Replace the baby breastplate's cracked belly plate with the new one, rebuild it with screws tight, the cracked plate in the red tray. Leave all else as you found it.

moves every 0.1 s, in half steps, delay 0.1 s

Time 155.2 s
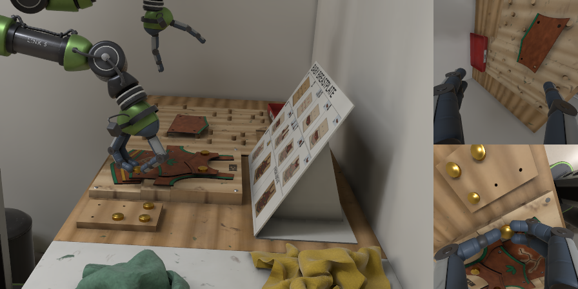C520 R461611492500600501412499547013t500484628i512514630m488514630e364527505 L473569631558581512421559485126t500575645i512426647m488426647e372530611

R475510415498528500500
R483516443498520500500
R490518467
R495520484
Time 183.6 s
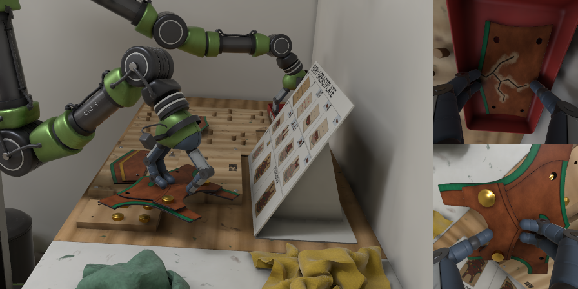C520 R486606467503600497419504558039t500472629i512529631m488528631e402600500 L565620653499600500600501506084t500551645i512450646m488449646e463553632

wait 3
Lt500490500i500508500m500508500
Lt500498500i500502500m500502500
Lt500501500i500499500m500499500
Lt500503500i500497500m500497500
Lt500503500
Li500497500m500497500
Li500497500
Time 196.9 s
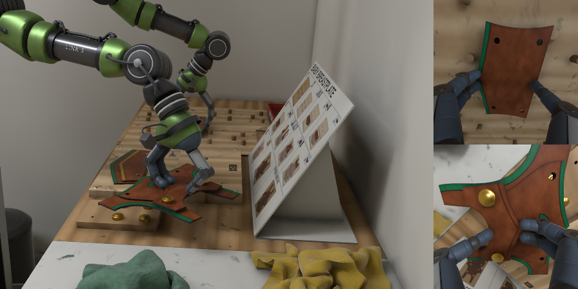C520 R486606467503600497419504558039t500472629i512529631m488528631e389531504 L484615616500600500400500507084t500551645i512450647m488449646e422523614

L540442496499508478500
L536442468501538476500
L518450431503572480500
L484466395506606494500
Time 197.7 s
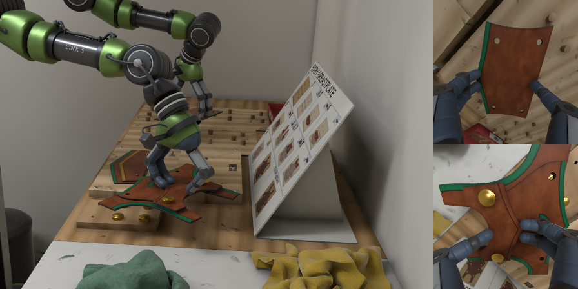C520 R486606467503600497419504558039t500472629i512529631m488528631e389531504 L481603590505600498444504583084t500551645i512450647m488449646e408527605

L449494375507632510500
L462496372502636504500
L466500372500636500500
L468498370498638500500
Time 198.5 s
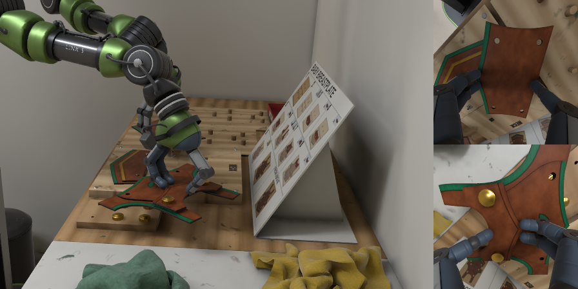C520 R486606467503600497419504558039t500472629i512529631m488528631e389531504 L468602544499600501588500548084t500551645i512450647m488449646e397529600

L474500389498616500500
L481514417496588500500
L487528449496556500500
L495538476496528500500
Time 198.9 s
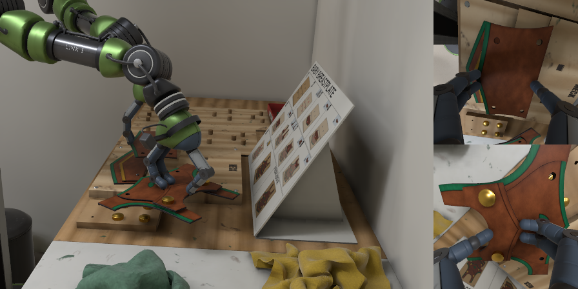C520 R486606467503600498419504558039t500472629i512529631m488528631e389531504 L465604531499600501600501503084t500551645i512450647m488449646e396529598

L498540492
L498528498
hold
hold
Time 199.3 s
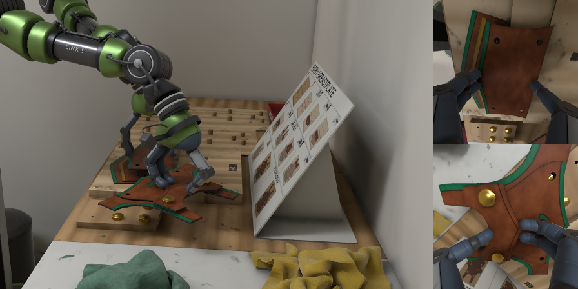C520 R486606467503600498419504558039t500472629i512529631m488528631e389531504 L464610530499600500600501498084t500551645i512450647m488449646e397529596

L498500502
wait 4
L498502504
L498504504
L498508506
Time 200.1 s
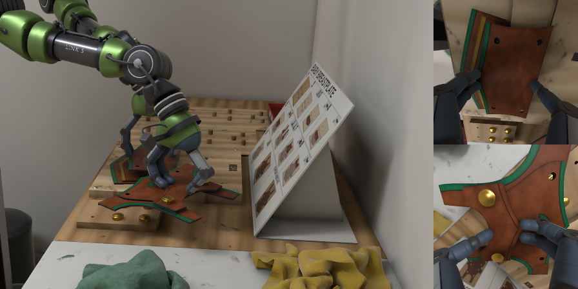C520 R486606467503600498419504558039t500472629i512529631m488528631e389531504 L465610530499600500600501498084t500551645i512450647m488449646e397529596

L498508504
L500508502
hold
L498504502
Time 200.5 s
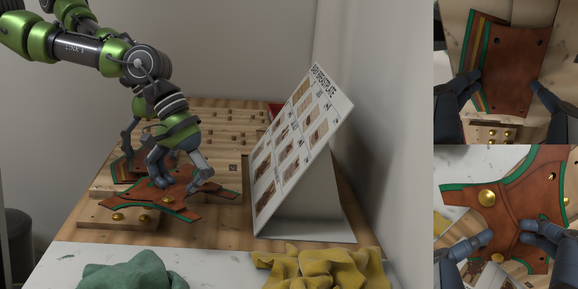C520 R486606467503600498419504558039t500472629i512529631m488528631e389531504 L465612531499600500600501498084t500551645i512450647m488449646e397528596

L498502502
L498502502
L498502502
L498504502
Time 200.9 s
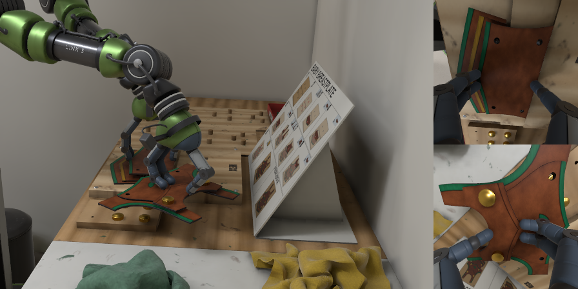C520 R486606467503600498419504558039t500472629i512529631m488528631e389531504 L465613531499600500600501498084t500551645i512450647m488449646e397528596

hold
L498498502
hold
hold
hold
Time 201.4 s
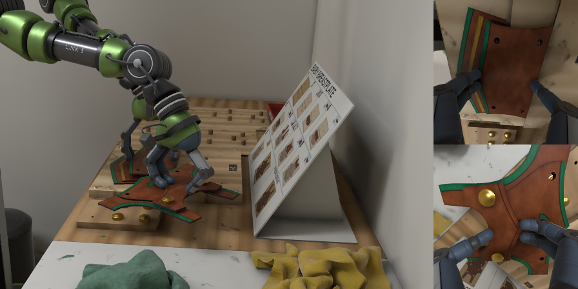C520 R486606467503600498419504558039t500472629i512529631m488528631e389531504 L465613531499600500600501498084t500551645i512450647m488449646e397528596

hold
hold
L498500500
hold
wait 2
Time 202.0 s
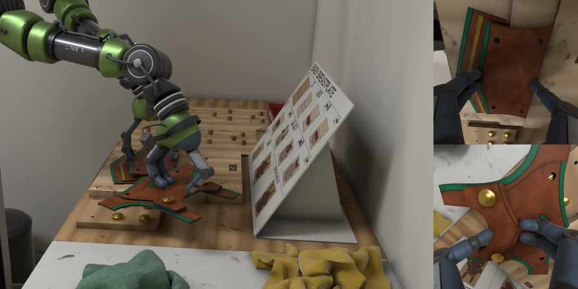C520 R486606467503600498419504558039t500472629i512529631m488528631e389531504 L465613531499600500600501498084t500551645i512450647m488449646e397528596

L498500502
L496500504
hold
L494498502
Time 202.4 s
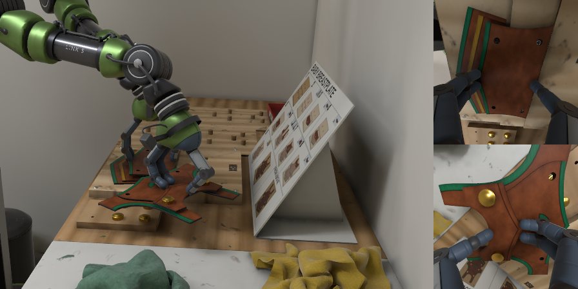C520 R486606467503600498419504558039t500472629i512529631m488528631e389531504 L465613531499600500600501498084t500551645i512450647m488449646e397528596

hold
L494498498
L496498498
L498498498
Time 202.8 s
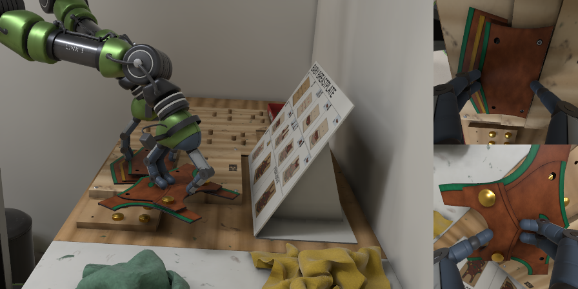C520 R486606467503600498419504558039t500472629i512529631m488528631e389531504 L464613530499600500600501498084t500551645i512450647m488449646e397528596

hold
L500498500
L502498500
hold
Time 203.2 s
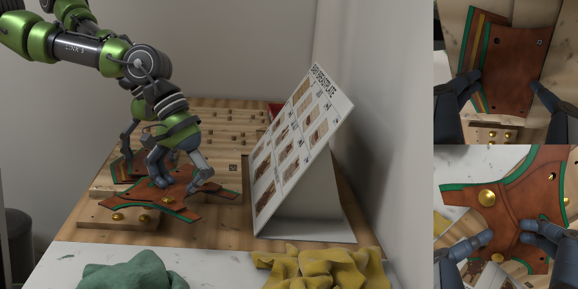C520 R486606467503600498419504558039t500472629i512529631m488528631e389531504 L464613530499600500600501498084t500551645i512450647m488449646e397528596

L502498502
L500498504
L498498504
L496498504
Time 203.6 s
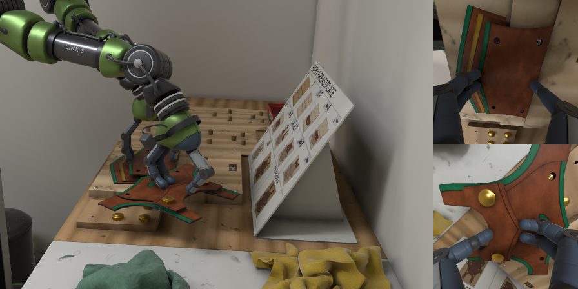C520 R486606467503600498419504558039t500472629i512529631m488528631e389531504 L465613530499600500600501498084t500551645i512450647m488449646e398528595

hold
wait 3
L498500502
hold
L498502502
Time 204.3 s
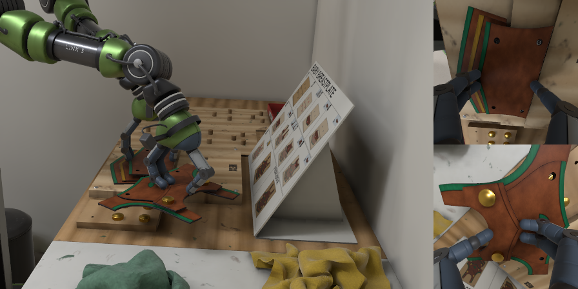C520 R486606467503600498419504558039t500472629i512529631m488528631e389531504 L465613530499600500600501498084t500551645i512450647m488449646e397528596

L498502500
hold
L498502500
L498502502
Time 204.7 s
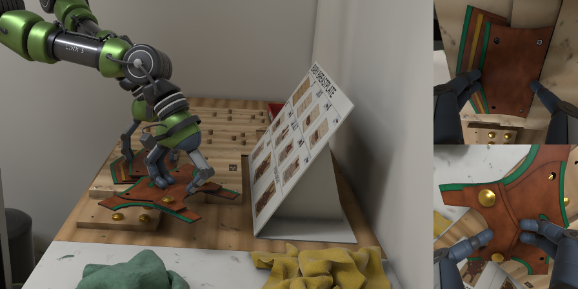C520 R486606467503600498419504558039t500472629i512529631m488528631e389531504 L465613530499600500600501498084t500551645i512450647m488449646e398528595

hold
L496502502
L496502502
L496502502
